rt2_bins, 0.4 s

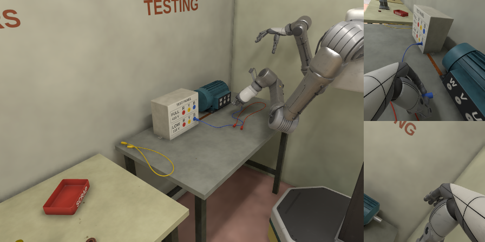R 598 -291 356, 47 1 -88, 88 0 47, 104, tips 9 -10 133, 25 112 135, 7 113 135, -11 113 131. L 605 -4 76, 61 -28 -74, -10 -95 28, 0, tips 18 -39 122, 19 -61 123, 7 -49 67, -11 -46 60. Base. Camera -112 1195 649, 62 -64 -45, -73 -68 -4

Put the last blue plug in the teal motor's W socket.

0 128 128 128 128 128 128 0 128 128 128 128 128 128 128 128 128 128 128 128 150 134 110 122 143 153 255 128 131 129 127 124 131 128 128 128 128 128 128 128 128 128
